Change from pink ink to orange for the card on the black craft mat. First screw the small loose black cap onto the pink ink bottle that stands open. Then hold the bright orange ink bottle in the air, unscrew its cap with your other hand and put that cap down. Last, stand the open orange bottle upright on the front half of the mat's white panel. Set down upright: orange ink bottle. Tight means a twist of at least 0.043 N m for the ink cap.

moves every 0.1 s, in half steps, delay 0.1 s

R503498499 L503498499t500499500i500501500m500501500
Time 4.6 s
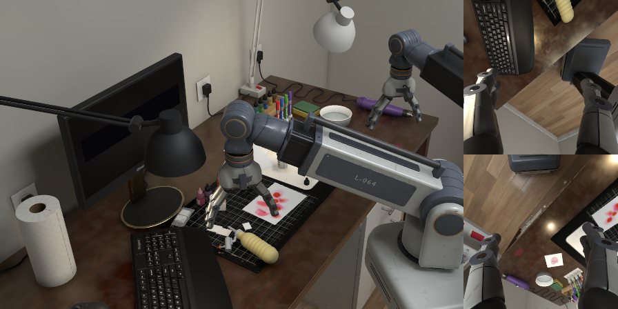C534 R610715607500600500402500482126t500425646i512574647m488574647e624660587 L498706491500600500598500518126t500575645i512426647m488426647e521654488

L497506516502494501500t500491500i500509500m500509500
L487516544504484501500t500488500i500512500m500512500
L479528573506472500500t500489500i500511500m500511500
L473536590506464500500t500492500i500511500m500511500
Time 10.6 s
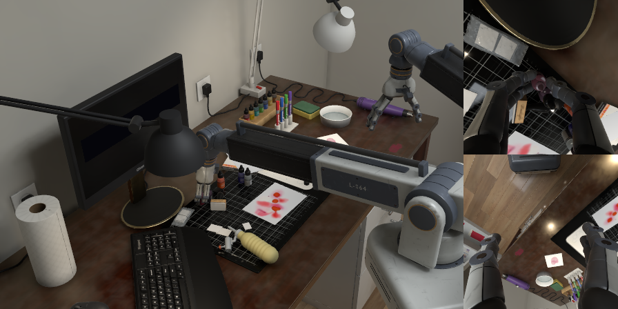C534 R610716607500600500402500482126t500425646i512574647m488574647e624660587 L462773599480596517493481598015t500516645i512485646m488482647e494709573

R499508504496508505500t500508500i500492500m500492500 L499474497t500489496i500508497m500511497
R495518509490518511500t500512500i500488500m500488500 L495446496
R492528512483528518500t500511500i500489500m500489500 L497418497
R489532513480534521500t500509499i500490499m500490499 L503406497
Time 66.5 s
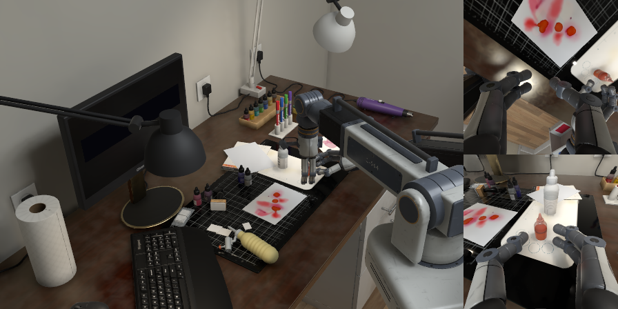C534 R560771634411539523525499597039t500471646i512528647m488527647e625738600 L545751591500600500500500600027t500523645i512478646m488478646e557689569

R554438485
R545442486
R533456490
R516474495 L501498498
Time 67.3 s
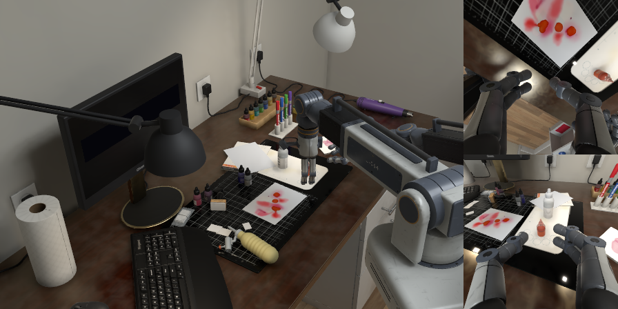C534 R571759631411539523525499597039t500471646i512528647m488528647e636726596 L544751591500600500500500600027t500523645i512478646m488478646e557689569

hold
hold
hold
hold
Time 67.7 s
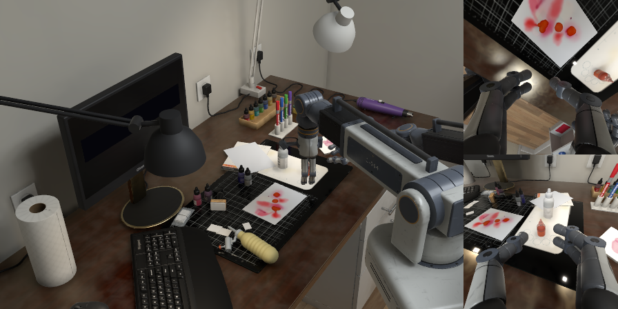C534 R571759631411539523525499597039t500471646i512528647m488528647e636726596 L544751591500600500500500600027t500523645i512478646m488478646e557689569

hold
hold
hold
hold
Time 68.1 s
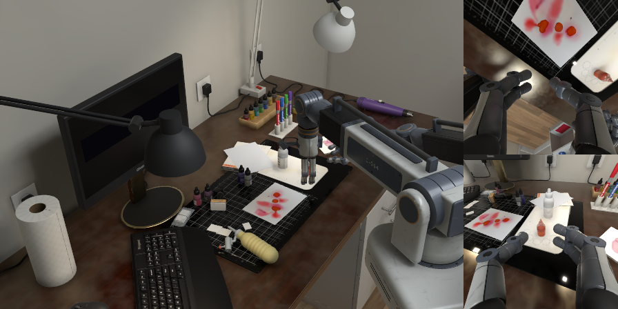C534 R571759631411539523525499597039t500471646i512528647m488528647e636726596 L544751591500600500500500600027t500523645i512478646m488478646e557689569

done
